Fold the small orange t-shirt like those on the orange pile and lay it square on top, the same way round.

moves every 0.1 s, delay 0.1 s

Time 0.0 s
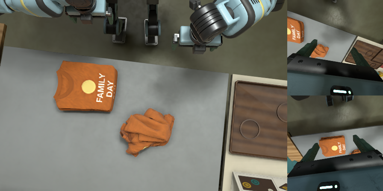C584 R458729337500600499600500500110e385702343 L540720312500600499600500500110e595702352

hold
B502502499
B508507498
B517513495
B525519493
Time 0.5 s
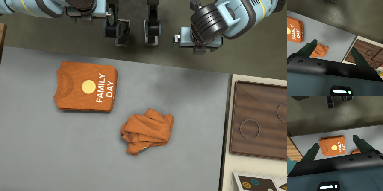C584 R459729336500600499600500499110e386702342 L541720310500600499600500499110e595702350

B532524491
B537529489
B541532488
B543533488
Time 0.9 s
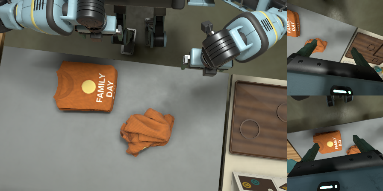C584 R467729321500600499600500496110e394702331 L548720293500600499600500496110e603702334

B544533488
B542533487
B539530488
B535527490
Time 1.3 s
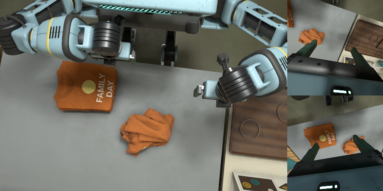C584 R478729302500600499600500492110e405702315 L558720271500600500600500493110e614702310

B529523492
B522517493
B514510496
B506504498
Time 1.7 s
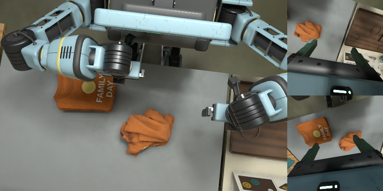C584 R484729290500600499599500490110e412702304 L563721257499600500600501490110e621702293

hold
hold
hold
hold
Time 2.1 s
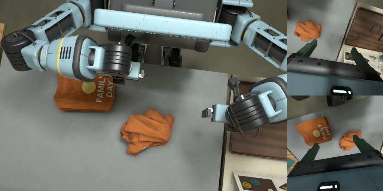C584 R484729290500600499599500490110e412702303 L563720257500600499599500490110e622702291

hold
hold
hold
R500504496500501500497
R500509490500502500491
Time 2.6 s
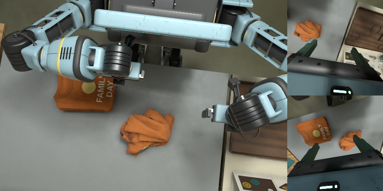C584 R484729290500600499599500490110e412702303 L563720257500600499600500490110e622702291

R499514484500503500500
R499519479500503500492
R499523474500504500500
R499526472500505500492e501513491
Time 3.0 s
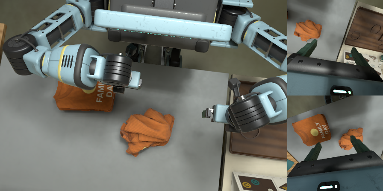C584 R484735283500600499599500486093e412706300 L563720257500600499600500490110e622702291

R499526471500506500500e501512492
R499526470500506500492e503514490
R499527470500505500500e503515490
R499527470500505500492e503514491
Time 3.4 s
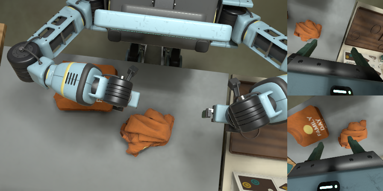C584 R484746271500600500597500477077e413712296 L563720257500600499600500490110e622702291

R499526470500505500500
R499526471500505500494
R499524474499505500500
R499520477499504500497
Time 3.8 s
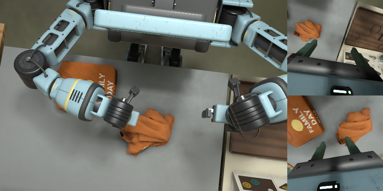C584 R483758257500600501595500470063e415718291 L563720257500600499600500490110e622702291

R499515483500503500500
R500511488500502500500
R500505494
hold
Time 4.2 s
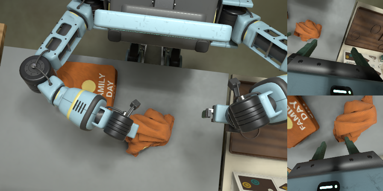C584 R483765249500600500594500465060e417722289 L563720257500600499600500490110e622702291

hold
hold
hold
R500500498500503500500
R501500496501505501497
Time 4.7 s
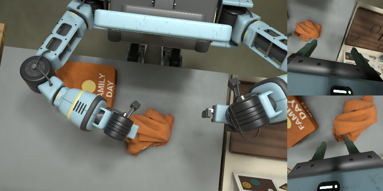C584 R483765249500600500594500465060e417723289 L563720257500600500600500490110e622702291

R502500495503507502500
R502501494504509503500
R502501493504511503500
R502501492504513503500
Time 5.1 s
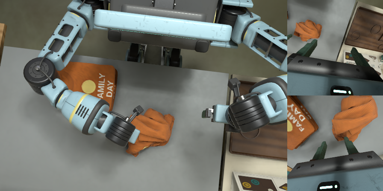C584 R484765247498600504590504456057e421722287 L563720257500600500600500490110e622702291

R502502493504514503500
R502502494505514504496
R502503495505513504500e516497495
R503503495504513504500
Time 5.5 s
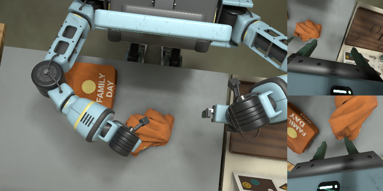C584 R484766244494599512578512439054e427722285 L563720257500600499600500490110e622702291

R502503496504513503500
R502504497504513503497
R502505497505513503500
R502505498505514504500e512498498
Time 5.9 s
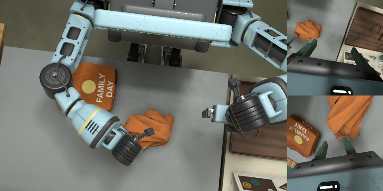C584 R485768242492598520564520425050e433722283 L563720257500600499600500490110e622702291

R502506499504514504500
R501505499504513503497
R501507499505513503500
R501507499505514504500
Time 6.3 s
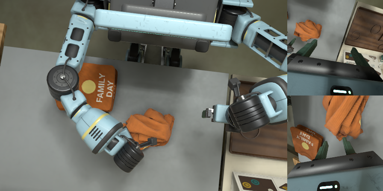C584 R486770241492596528546529416047e437723282 L563720257500600499600500490110e622702291

R502508500504513504500
R502508500504513503496
R501509501505514503500
R501509501505514504500
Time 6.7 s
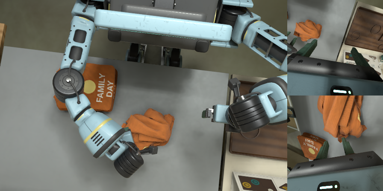C584 R487773241494593537526537411043e441726280 L563720257500600499600500490110e622702291

R502510501504513504500
R502511501504513503497
R501511501505513503500
R500513502504511503500
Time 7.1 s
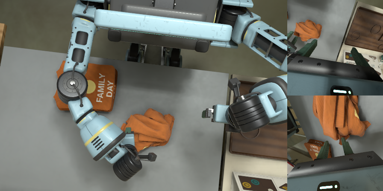C584 R488778242497590544505544410040e442730279 L563720257500600499600500490110e622702291

R500519508502507502500
R500524513
R500522513
R500517510
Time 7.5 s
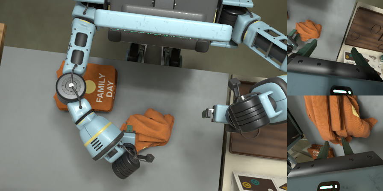C584 R488786245500588548493547412040e439734279 L563720257500600500600500490110e622702291

R501508505e496500501
Re499498501
R500500500
hold
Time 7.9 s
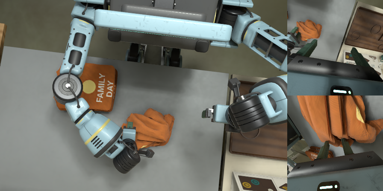C584 R488790247500588547493547412040e437735279 L563720257500600500600500490110e622702291

hold
hold
R500500500500500500490
R500500500500500500490
hold
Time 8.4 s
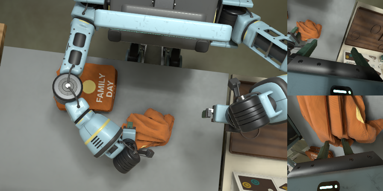C584 R488790247500588547493547412038e437735279 L563720257500600500600500490110e622702291

hold
R500500500500500500490
R500500500500500500490
R500500500500500500495
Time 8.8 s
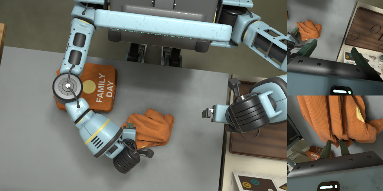C584 R488790247500588547493547412021e437735279 L563720257500600500600500490110e622702291

R500500500500500500504
R500500500500500500490
R500500500500500500490
hold
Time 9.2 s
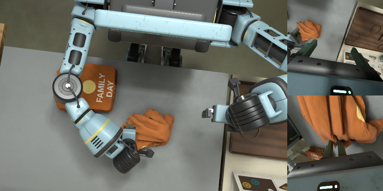C584 R488790247500588547493547412013e437735279 L563720257500600500600500490110e622702291

hold
R500500500500500500493
R500500500500500500493
R500500500500500500497
hold
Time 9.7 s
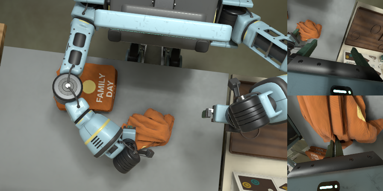C584 R488790247500588547493547412005e437735279 L563720257500600500600500490110e622702291

R500500500500500500495
hold
hold
hold
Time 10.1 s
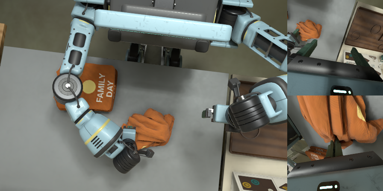C584 R488790247500588547493547412003e437735279 L563720257500600500600500490110e622702291

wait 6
R501494500
R503486500
R506478501
R507472501
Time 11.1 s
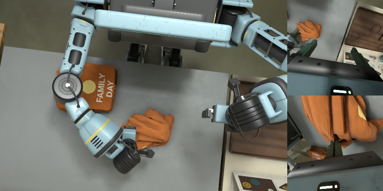C584 R488787247500588547493547412003e437734279 L563720257500600500600500490110e622702291

R507467502
R506465502
R504467502496500500500e500478506
R501469501492501500500e494475508
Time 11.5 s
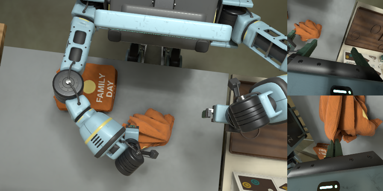C584 R491774248500588547494547412003e440727280 L563720257500600500600500490110e622702291

R500471501489501500500
R500472500488501500500
R500473500487501500500
R500474501487501500500
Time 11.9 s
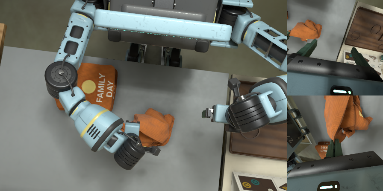C584 R491761249500594533492533406003e436717284 L563720257500600500600500490110e622702291

R500475502486501500500
R500477501487501500500
R500480501488501501500
R500484501490501501500
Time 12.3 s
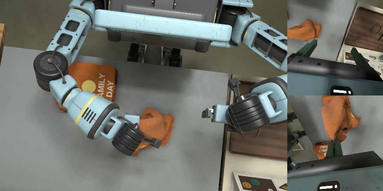C584 R492750249501599513491513401003e431708290 L563720257500600500600500490110e622702291

R500488501492500500500
R500493501495500500500e496491507
R500496501497500500500
hold
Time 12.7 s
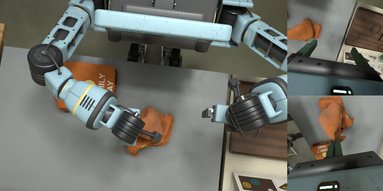C584 R492744250500600501490501401003e429703293 L563720257500600500599500490110e622702291

hold
hold
hold
hold
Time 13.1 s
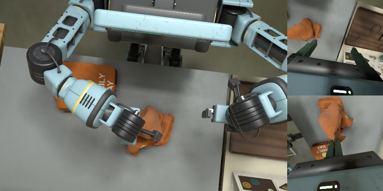C584 R492744250500600500490500401003e429703294 L563720257500600500600500490110e622702291

hold
hold
hold
hold
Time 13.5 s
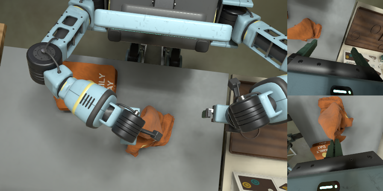C584 R492744250500600500490500401003e429703294 L563720257500600500600500490110e622702291

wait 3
R500497500 L500497500
R500492500e499502497 L500492501e499492502
R500486500499500500500e499500495 L500486501e500486503
R500482500e500494496 L500482501e500481503
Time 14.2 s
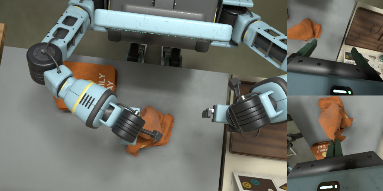C584 R492742250500600500490500400003e429703293 L563719257500600500599500490110e621701291

R500478500e502489498 L500478500e499479503
R500473500e503486499 L500474500499500500500e497477503
R501474500e503485499 L500475500e497478503
R501476500e503484500 L500476500e498478503
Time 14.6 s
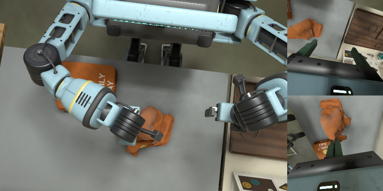C584 R491732250500600500490500401003e429699292 L563709257500600499600500490110e620691293

R500478500e502484501 L500478500e498478503
R500480500499500500500e501484501 L500480500e499479503
R500480500e501483501 L500480501e499480503
R500478501e502483502 L500478501e499479503
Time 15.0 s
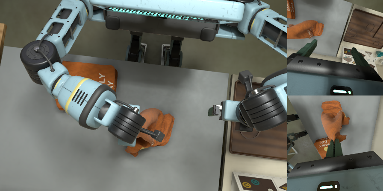C584 R492722250500600499490499401003e430691292 L563699257500600499599500490110e620682294

R500479501e502483502 L500479500e499480503
R500480500e503482502 L500480500e499480502
R500479500e503481502 L500479500e499479503
R500478500e503480503 L500478501499500500500e499478503
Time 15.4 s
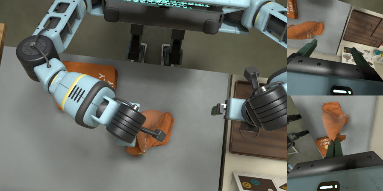C584 R492713250500600499490499401003e431684293 L563689258500600499599500490110e619673295

R500479500499500500500e503481503 L500479501e500479503
R500477500e504480504 L500478500e498478503
R500478500e504480505 L500479500e498479504
R500481500e504481505 L500481500e498480504
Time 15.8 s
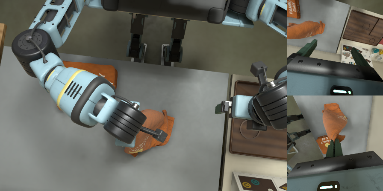C584 R492703250500600498490498401003e433675294 L563679258500600498599500490110e618663297

R500483500e505482505 L500482500e498481503
R500484500e505482506 L500484499e498481504
R500488499500500500500e505485506 L499488498501500500500e498482505
R499495498501500500500e505492504 L499495497e498488503
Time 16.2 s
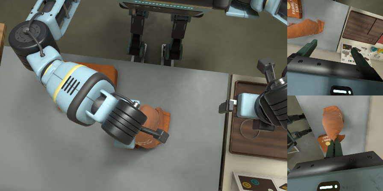C584 R492694251500600498490498401003e435667297 L563671258500600498599500490110e617654298

R500501498e503500500 L500501497501500500500
R500504499501500500500
hold
hold
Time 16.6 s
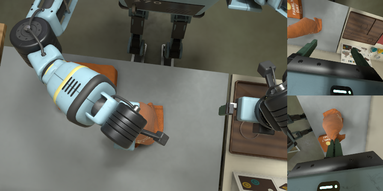C584 R492696250500600501490501401003e436666297 L563672257500600500600500490110e617652298

R500497501 L500497502
hold
hold
hold
